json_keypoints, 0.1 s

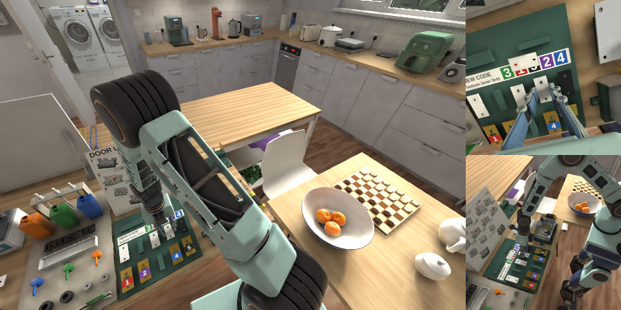R 409 219 37, -1 0 -100, 12 -99 0, 29. Base. Camera -3 104 771, 67 -27 -69, -37 -93 0
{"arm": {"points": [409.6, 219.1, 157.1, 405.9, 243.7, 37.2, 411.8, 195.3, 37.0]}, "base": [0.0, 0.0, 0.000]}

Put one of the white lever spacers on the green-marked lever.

{"arm": {"points": [409.5, 218.3, 175.1, 407.3, 228.7, 55.1, 409.7, 208.4, 55.0]}}
